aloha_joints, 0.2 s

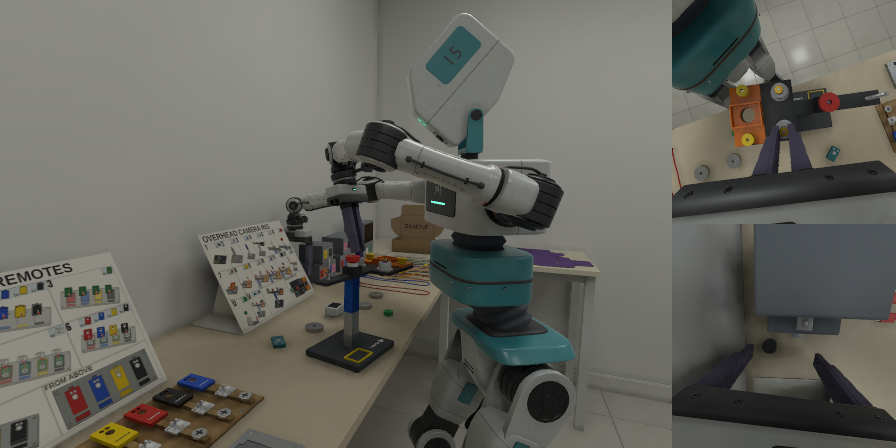R joints 92 60 -108 51 -79 78 116, 510 -567 59, 0 0 -100, -81 59 0, 111. L joints 111 -5 -93 79 -60 102 -137, 345 -49 241, -17 21 -96, 67 74 4, 15. Torso joints 353. Base. Camera 506 967 429, -10 -99 -12, -99 10 0
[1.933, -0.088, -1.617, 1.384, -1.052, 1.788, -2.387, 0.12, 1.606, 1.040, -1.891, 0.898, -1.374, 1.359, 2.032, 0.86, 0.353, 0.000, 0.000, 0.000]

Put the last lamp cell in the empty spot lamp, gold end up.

[1.926, -0.087, -1.621, 1.390, -1.058, 1.781, -2.385, 0.00, 1.606, 1.040, -1.891, 0.898, -1.374, 1.359, 2.032, 0.86, 0.353, 0.000, 0.000, 0.000]
